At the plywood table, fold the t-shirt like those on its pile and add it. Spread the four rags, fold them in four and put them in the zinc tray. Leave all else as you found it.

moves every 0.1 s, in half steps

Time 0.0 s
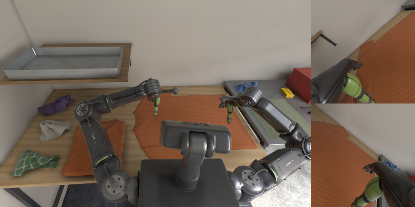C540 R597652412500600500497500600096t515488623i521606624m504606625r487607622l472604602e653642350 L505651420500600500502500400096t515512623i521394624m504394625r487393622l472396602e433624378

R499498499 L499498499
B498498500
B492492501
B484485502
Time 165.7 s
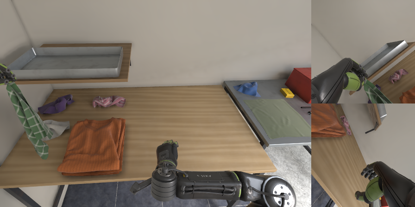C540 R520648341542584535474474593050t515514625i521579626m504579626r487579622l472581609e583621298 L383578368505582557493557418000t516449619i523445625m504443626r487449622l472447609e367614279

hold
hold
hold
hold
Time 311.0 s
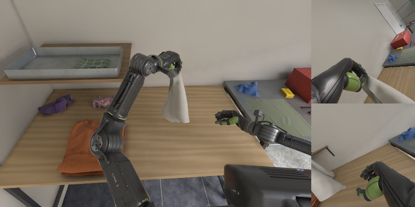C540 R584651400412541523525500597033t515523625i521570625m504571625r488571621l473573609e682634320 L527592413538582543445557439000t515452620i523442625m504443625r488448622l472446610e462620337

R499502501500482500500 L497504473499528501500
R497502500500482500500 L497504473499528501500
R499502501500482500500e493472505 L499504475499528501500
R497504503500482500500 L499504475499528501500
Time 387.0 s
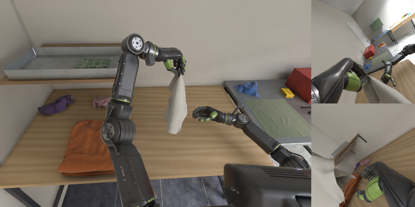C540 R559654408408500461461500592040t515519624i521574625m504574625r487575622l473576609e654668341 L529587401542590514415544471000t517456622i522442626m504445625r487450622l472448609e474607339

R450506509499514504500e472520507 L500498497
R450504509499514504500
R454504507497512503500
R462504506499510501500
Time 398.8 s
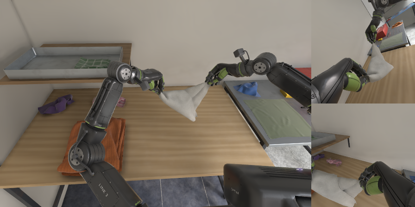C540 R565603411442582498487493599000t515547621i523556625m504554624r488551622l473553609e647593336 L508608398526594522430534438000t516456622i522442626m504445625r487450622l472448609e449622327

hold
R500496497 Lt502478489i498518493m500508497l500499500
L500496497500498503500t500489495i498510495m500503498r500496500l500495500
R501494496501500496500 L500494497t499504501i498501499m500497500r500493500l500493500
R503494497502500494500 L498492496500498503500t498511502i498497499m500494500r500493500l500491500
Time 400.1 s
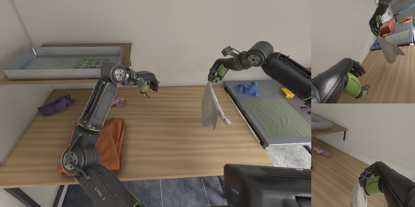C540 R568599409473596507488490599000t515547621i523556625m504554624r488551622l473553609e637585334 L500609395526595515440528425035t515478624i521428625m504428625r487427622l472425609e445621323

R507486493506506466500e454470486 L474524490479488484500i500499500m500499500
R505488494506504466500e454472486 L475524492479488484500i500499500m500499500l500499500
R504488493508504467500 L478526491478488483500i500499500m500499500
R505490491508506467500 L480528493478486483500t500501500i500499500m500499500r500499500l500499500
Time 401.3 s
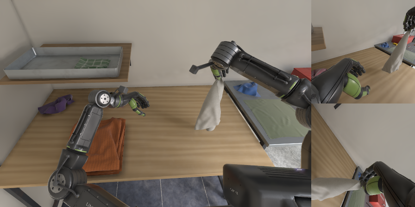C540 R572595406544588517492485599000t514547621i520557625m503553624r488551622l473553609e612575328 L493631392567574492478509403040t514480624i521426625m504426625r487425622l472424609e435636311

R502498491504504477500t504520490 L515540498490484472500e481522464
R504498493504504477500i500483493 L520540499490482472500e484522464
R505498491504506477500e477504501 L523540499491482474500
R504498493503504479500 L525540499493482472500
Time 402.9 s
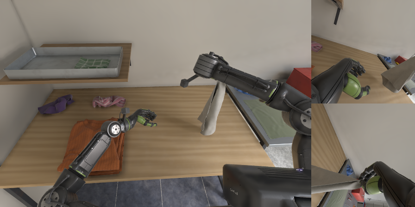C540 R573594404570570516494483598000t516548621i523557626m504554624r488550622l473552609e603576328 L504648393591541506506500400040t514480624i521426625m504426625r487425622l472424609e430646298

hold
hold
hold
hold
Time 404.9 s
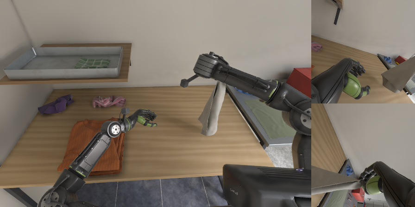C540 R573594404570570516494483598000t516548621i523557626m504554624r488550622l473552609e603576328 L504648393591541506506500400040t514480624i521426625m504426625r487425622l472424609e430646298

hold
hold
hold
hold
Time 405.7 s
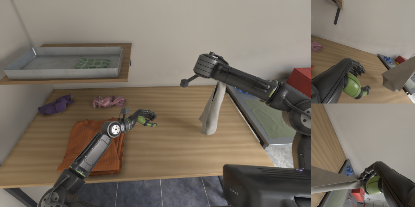C540 R573594404570570516494483598000t516548621i523557626m504554624r488550622l473552609e603576328 L504648393591541506506500400040t514480624i521426625m504426625r487425622l472424609e430646298

hold
hold
hold
hold
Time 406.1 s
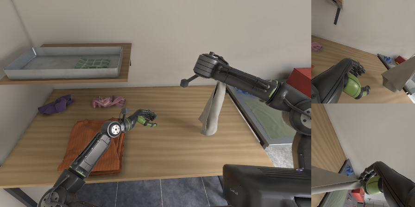C540 R573594404570570516494483598000t516548621i523557626m504554624r488550622l473552609e603576328 L504648393591541506506500400040t514480624i521426625m504426625r487425622l472424609e430646298

hold
hold
hold
hold
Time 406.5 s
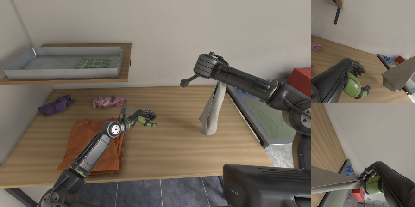C540 R573594404570570516494483598000t516548621i523557626m504554624r488550622l473552609e603576328 L504648393591541506506500400040t514480624i521426625m504426625r487425622l472424609e430646298

hold
hold
hold
hold
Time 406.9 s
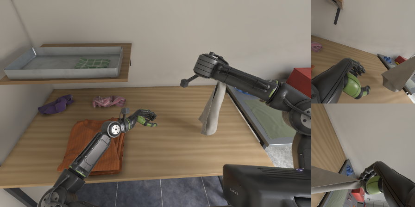C540 R573594404570570516494483598000t516548621i523557626m504554624r488550622l473552609e603576328 L504648393591541506506500400040t514480624i521426625m504426625r487425622l472424609e430646298

hold
hold
hold
hold
hold
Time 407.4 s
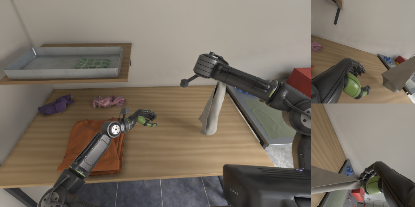C540 R573594404570570516494483598000t516548621i523557626m504554624r488550622l473552609e603576328 L504648393591541506506500400040t514480624i521426625m504426625r487425622l472424609e430646298

R503496497 L501494499
R503484497e500490506 L501482499e499484499
R503466497e500472506 L503466497e499466499
R504452498e499458501 L503452497e500456500
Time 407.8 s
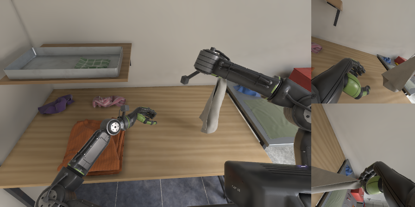C540 R573589403570570516494483598000t516548621i523557626m504554624r488550622l473552609e603573329 L504644393591541506506500400040t514480624i521426625m504426625r487425622l472424609e430643298

R504448498e496456499 L504448498e500456500
R501450499e494458500 L503448500e501456501
R501458499e499460501 L501456499e500458500
R503474497e501466501 L501470499e500466497
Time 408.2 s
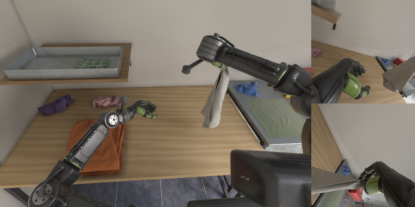C540 R573580404570570516494483598000t516548621i523557626m504554624r488550622l473552609e603564329 L504634393591541506506500400040t514480624i521426625m504426625r487425622l472424609e430633298

hold
hold
hold
hold
L503496497
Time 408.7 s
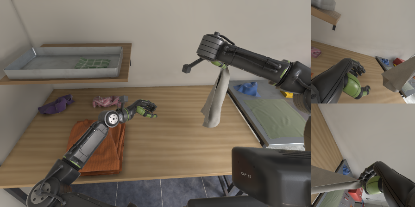C540 R573579404570570516494483598000t516548621i523557626m504554624r488550622l473552609e603562329 L504633393591541506506500400040t514480624i521426625m504426625r487425622l472424609e430631298

R503496497 L507496495500498500500t501501500m500499500l500499500
L519496490500494500500
L533496484500490500500i500499500m500499500r500499500l500498500
L547498477500484503500t500501500
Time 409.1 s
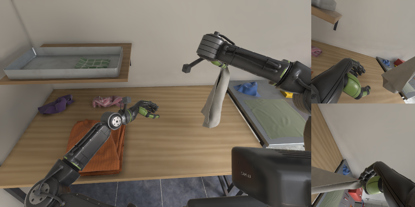C540 R573579404570570516494483598000t516548621i523557626m504554624r488550622l473552609e603562329 L507633392591541509510500401041t515481624i521426625m504425625r487425622l472423609e429630297

L555498471500480503500t500502500i500498500m500499500r500498500
L562496469500480500500
L562496472500480500500m500499500l500499500
L562498475499480501500i500499500m500499500r500499500
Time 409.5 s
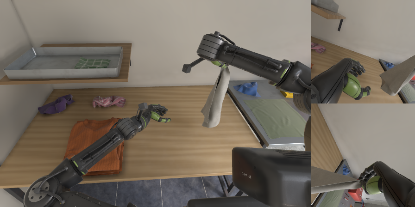C540 R573579403570570516494483598000t516548621i523557626m504554624r488550622l473552609e603562329 L519633386588542523525500403044t515483624i521424625m504424625r487423622l472422609e429628298

L563498481500480500500t500501500m500499500r500499500l500499500
L563496484500480500500
L563496486500480500500t500501500i500499500m500499500r500499500l500499500
L565496491500478500500
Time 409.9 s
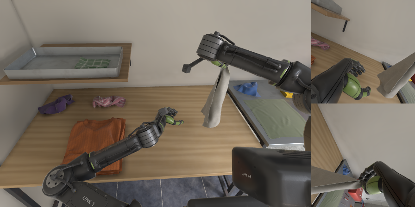C540 R573579404570570516494483598000t516548621i523557626m504554624r488550622l473552609e603562329 L531633383583542535539500408046t515483624i521423625m504423625r487422622l472421609e435633310

L566498492500480500500t500501500m500499500e557514583
L565500493500480500500e566510583
L565500493501480501500i500499500r500499500l500499500e574510582
L566500495501482501500e581510577
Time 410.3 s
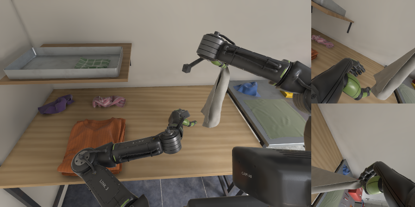C540 R573579404570570516494483598000t516548621i523557626m504554624r488550622l473552609e603562329 L545633382577542548553500415047t515484624i521422625m504422625r487422622l472420609e449636328

L561502495500484500500e583506566
L548500497500486500500e568502550
L532500497
L515498498500496500500
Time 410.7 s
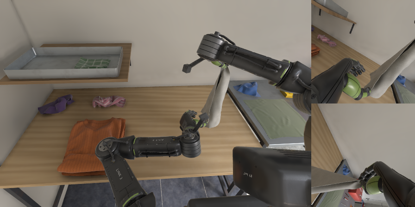C540 R574579404570570516494483598000t516548621i523557626m504554624r488550622l473552609e603562329 L555634382572542555561500420048t515484624i521422625m504422625r487421622l472419609e463636339

hold
hold
R501498499
hold
hold
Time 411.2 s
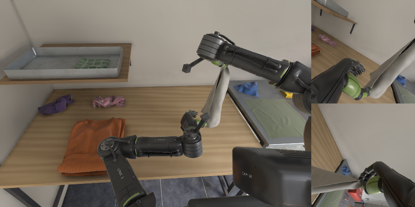C540 R573579404570570516494483598000t516548621i523557626m504554624r488550622l473552609e603562329 L555634382572542556561500421048t515484624i521422625m504422625r487421622l472419609e464636340

L501500499
hold
hold
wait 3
L509500502
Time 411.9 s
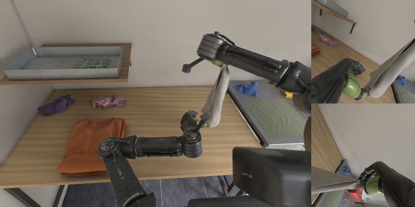C540 R573579404570570516494483598000t516548621i523557626m504554624r488550622l473552609e603562329 L555634383572542556561500421048t515484624i521422625m504422625r487421622l472419609e464637340

L514500505
L523502507
L528504511
L529504515
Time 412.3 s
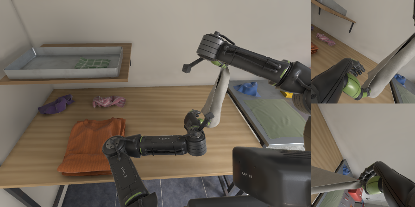C540 R573579404570570516494483598000t516548621i523557626m504554624r488550622l473552609e603562329 L560635385572542556561500421048t515484624i521422625m504422625r487421622l472419609e468637342

L528506517i500501500r500501500l500501500
L525508517e519500509
L521508519t500499500r500502500l500502500e515496508
L515506516t500495500i500502500m500502500e512500505
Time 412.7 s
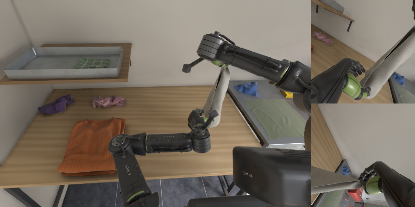C540 R573579404570570516494483598000t516548621i523557626m504554624r488550622l473552609e603561329 L565637389572542556561500421047t515484624i521423625m504422625r487423622l472421609e473638344

L509506511t500499500i500500501m500501500
L503502505t500496500i500503500m500502500
Lt500501500i500501500m500501500
hold
Li500499500
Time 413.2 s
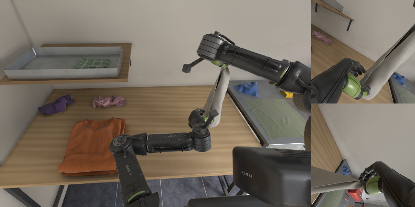C540 R573579404570570516494483598000t516548621i523557626m504554624r488550622l473552609e603561329 L565638391572542556561500421044t515482624i521424626m504424625r487423622l472421609e474638344

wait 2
L501500499t500498500i500502500m500501500r500503500l500503500
Lt501491499i500505499m500503499r500506500l500506500
L500502497t500495500i500506500m500505500
L500502497t500496500i500505500m500505500r500505500l500505500
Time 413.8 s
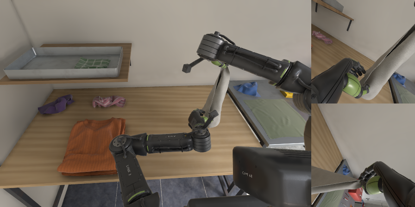C540 R573579404570570516494483598000t516548621i523557626m504554624r488550622l473552609e603561329 L565639391572542556561500421033t515476624i521429625m504428625r487429622l472427609e474639344

L501502499t500498500i500504500m500504500r500504500l500504500
Lt500497500i500503500m500504500
L503500497m500501500
Lt500491498i500505499m500502499r500504500l500504500
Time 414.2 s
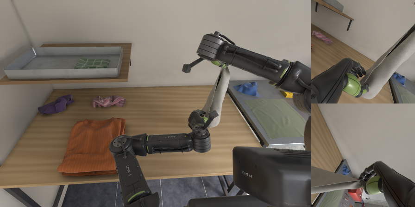C540 R573579404570570516494483598000t516548621i523557626m504554624r488550622l473552609e603561329 L565639391572542556561500421027t515474624i521433625m504432625r487432622l472430609e474639344

Lt500497500i500504500m500504500
Lt500500501i500501500m500501500r500504500l501504500
Lt500493499i500504499m500502500r500503500l501503500
Lt502479493i500511496m500505498r500504500l500504500
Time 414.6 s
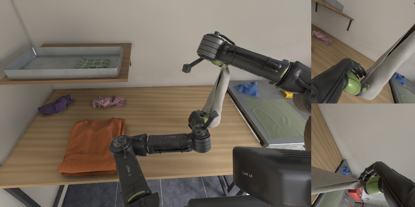C540 R573579404570570516494483598000t516548621i523557626m504554624r488550622l473552609e603561329 L565639391572542556561500421015t515466623i521438624m504435625r487437622l473435609e474639344

Lt503472488i499515495m500508497
Lt502480491i499511496m500507498r500503500l500502500
Lt502487494i500509497r500502500l500502500
Lt502487495i500510497m500503500r500502500l500502500
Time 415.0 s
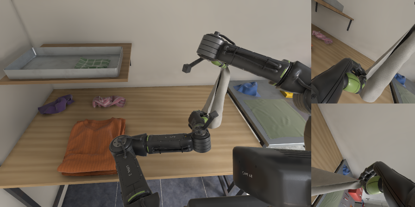C540 R573579404570570516494483598000t516548621i523557626m504554624r488550622l473552609e603561329 L565639391572542556561500421000t516453619i521443623m504442623r487441622l472439609e474639344

Lt502487494i500512497m500503500r500503500l500503500
Lt502486493m500504499r500503500l500503500
Lt502485493i499514495m501505499r500503500l500503500
Lt502484493r500503500l500503500
Li498514495m500504499
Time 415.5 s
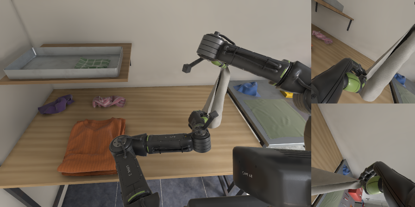C540 R573579404570570516494483598000t516548621i523557626m504554624r488550622l473552609e603561329 L565639391572542556561500421000t516453620i522443624m505444623r487445622l472443609e474639344

Lt502483492m500505499r500502500l500502500
Li499516494m500506498r500502500l500502500
Lt503482491
Li499517494r500502500l500502500
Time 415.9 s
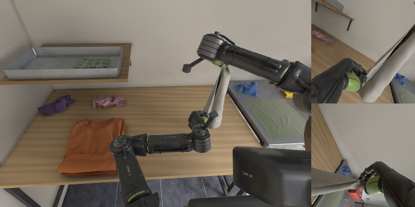C540 R573579404570570516494483598000t516548621i523557626m504554624r488550622l473552609e603561329 L565639391572542556561500421000t517453621i523444625m504446624r487448622l472446609e474639344

Lt502481491m500505498
Lm500505498
Lt502480490i497517493m501506498r500501500l500501500
Lr500501500l500501500
Lt502480489i498518492l500501500
Lr500501500
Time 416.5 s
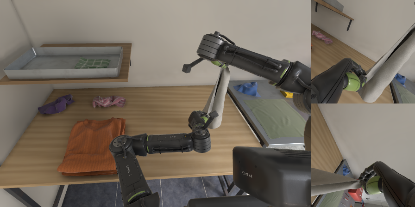C540 R573579404570570516494483598000t516548621i523557626m504554624r488550622l473552609e603561329 L565639391572542556561500421000t516453621i522444626m504446624r487449622l472448609e474639344

Lt502479489m500506497
hold
hold
Li495517493l500501500
hold
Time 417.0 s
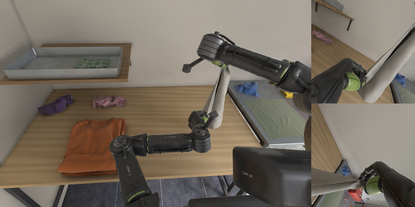C540 R573579404570570516494483598000t516548621i523557626m504554624r488550622l473552609e603561329 L565639391572542556561500421000t516453621i523444626m504447624r487450622l472448609e474639344

hold
Li498518492
Lr500501500
hold
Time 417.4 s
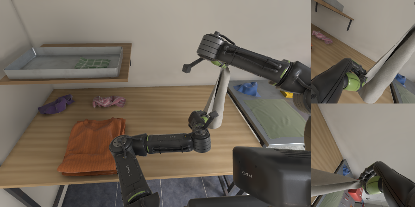C540 R573579404570570516494483598000t516548621i523557626m504554624r488550622l473552609e603561329 L565639391572542556561500421000t517453621i524445626m504447624r487451622l472449609e474639344

Lt502479489
hold
hold
L499498499500502503500
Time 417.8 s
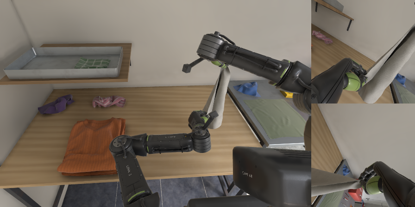C540 R573579404570570516494483598000t516548621i523557626m504554624r488550622l473552609e603561329 L565639391572542555561500421000t517453621i524445626m504447624r487451622l472449609e474639344

R506500502501500501500 L489496503500504506500
R509504508503500505500 L475492510500508506500
R512508516503498508500 L460488518502514510500
R515512522503496511500 L449486524502518515500
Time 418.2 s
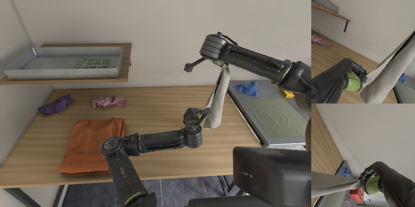C540 R575581407567572518494481598000t516548621i523557626m504554624r488550622l473552609e605562330 L559638394573546550555504416000t517453621i524445626m504447624r487451622l472449609e467637341

R519516527505498512500 L445484532501518517500e437468465
R517516529505496515500 L448480534502518518500e446462468
R517518529505496515500 L452480535504518517500
R520520529505496515500 L454480537504516517500
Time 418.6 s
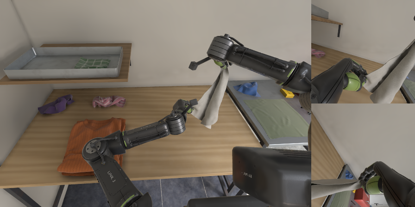C540 R578585414558578522494477597000t516548621i523557626m504554624r488550622l473552609e611564333 L548635401573555541542512410000t517452621i525445626m504447624r487451622l472449609e454631334

R519520530507494517500 L457476539505514518500
R517524532505492518500 L458476541504514520500
R519524533505492518500 L461474543504514520500
R520524531505492518500 L463474545507514519500
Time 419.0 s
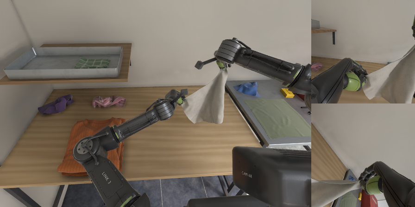C540 R581591421546584528492472596000t516548621i523556626m504554624r488550622l473552609e619567336 L539630411568564536530520407000t517452621i525445626m504447624r487451622l472449609e450624330

R517526532505492518500e523510510 L466474545507512519500e497468497
R515528532505492518500e533518511 L467474546507512519500e503468503
R515528532507490519500e539526519 L469472547508512518500e507472507
R516532536505488521500e541532520 L472474547508510518500
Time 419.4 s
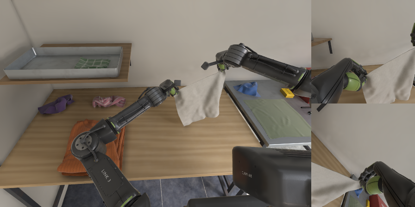C540 R583597429532588535490467594000t515548621i523556626m504554624r488550622l473552609e627571338 L531626421563571533518529406000t517452621i525445626m504447624r487451622l472449609e450618330

R514536539504488522500e535534518 L475474550510510519500
R512538540506488524500i497483493e534536519 L476474551510510519500
R509540541506488524500 L479476551508508518500
R509542541504488525500 L480476549508508518500
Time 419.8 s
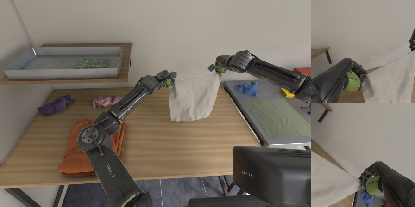C540 R585606439513591539487462592000t515548621i521556626m504553624r488550622l473552609e635579342 L526621433555577533506536407000t517452621i525445626m504447624r487451622l472449609e455614334

R509544541504488525500r500499500l500499500 L482478548509506516500
R511542539504488522500 L484480545511506515500
R509534532502490518500 L488484535508504512500
R507524522502494515500 L493488523506502508500
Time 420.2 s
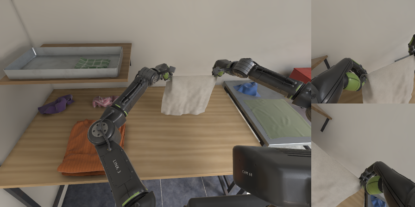C540 R585615447495591541486458590000t515548621i521556626m504553624r488549622l473551609e640588346 L524618442549580535498541409000t517452621i525445626m504447624r487451622l472449609e462612339

R506512511 L494492510
hold
hold
hold
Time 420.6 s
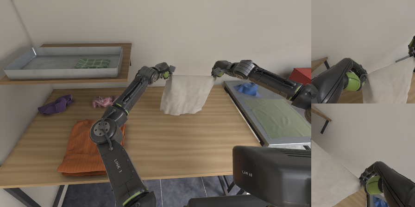C540 R585616448493590542486457589000t515548621i521556626m504553624r488549622l473551609e641590347 L524617443548580536498542409000t517452621i525445626m504447624r487451622l472449609e463612339

hold
R507498498
hold
hold
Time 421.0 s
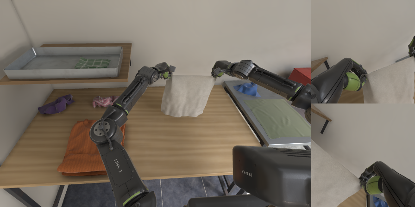C540 R585616448493590542486457589000t515548621i521556626m504553624r488549622l473551609e641590347 L524617443548580536498542409000t517452621i525445626m504447624r487451622l472449609e463612339

hold
hold
hold
hold
